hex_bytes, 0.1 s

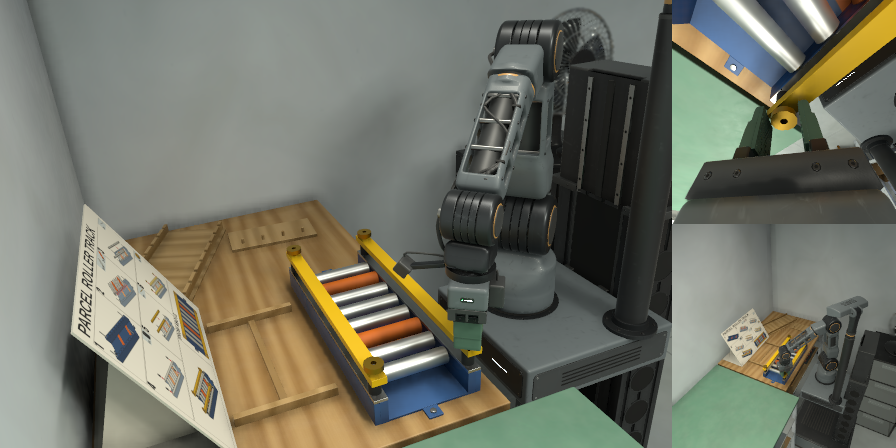R 157 517 707, 0 100 1, 28 -1 96, 35. Base. Camera 616, -3 42 91, 100 8 0

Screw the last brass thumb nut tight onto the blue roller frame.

800800800800800800FAD800800800
